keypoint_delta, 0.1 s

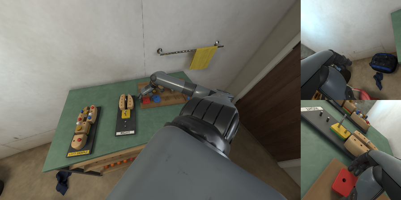R -34 601 507, 0 100 0, -99 0 -16, 63, tips 17 7 124, 27 86 125, 6 86 124, -13 40 66. L -559 274 -204, 0 100 0, 79 0 -61, 96, tips 17 13 122, 29 -106 123, 6 -107 125, -18 -107 121. Base. Head -52 50. Camera 630, 0 77 64, 100 0 0

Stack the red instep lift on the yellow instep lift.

R500500500494499499506499501t500505500i500495500m500495500r500500500 L500500500 B500500500
